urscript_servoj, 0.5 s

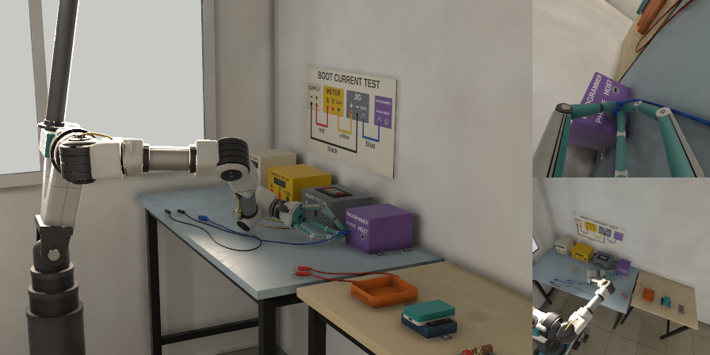R joints 102 17 -133 86 36 -104 -39, 796 -282 39, 55 -81 -20, -8 19 -98, 2, tips 0 -15 197, 3 2 199, -3 2 199. Torso joints 218. Base. Camera -212 -2165 695, 37 90 -22, 93 -38 0
servoj([1.7740, 0.3028, -2.3250, 1.4951, 0.6319, -1.8141, -0.6747])
rq_move(252)
set_thumb([0.000, -0.015, 0.197])
set_index([0.003, 0.002, 0.199])
set_middle([-0.003, 0.002, 0.199])
set_torso([0.218])
set_base([0.000, 0.000, 0.0000])

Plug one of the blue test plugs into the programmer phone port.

servoj([1.7676, 0.2908, -2.3254, 1.4606, 0.6331, -1.7943, -0.6876])
rq_move(155)
set_thumb([0.000, 0.021, 0.181])
set_index([-0.045, -0.025, 0.164])
set_middle([0.044, -0.026, 0.164])
